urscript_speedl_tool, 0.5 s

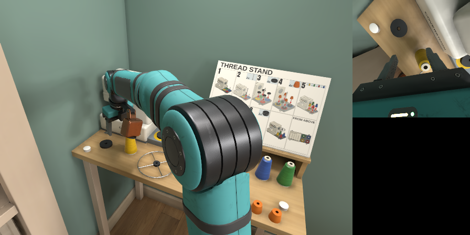R -220 522 765, -12 98 12, 72 0 69, 68. Base. Camera 632, 2 51 86, 100 -4 0

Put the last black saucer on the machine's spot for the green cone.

speedl(in_tool([0.087, -0.044, 0.140, 0.00, -0.06, -0.06]), a=5)
rq_move(97)
set_base([0.000, 0.000, 0.000])
